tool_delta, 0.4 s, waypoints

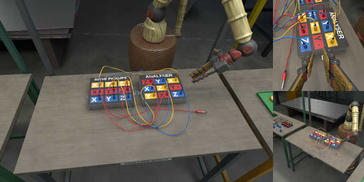R 348 675 706, -66 75 4, 5 -1 100, 24. Base. Camera 809, 2 75 66, 100 -3 0

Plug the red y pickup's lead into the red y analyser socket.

R494433490498449505500 B500500500
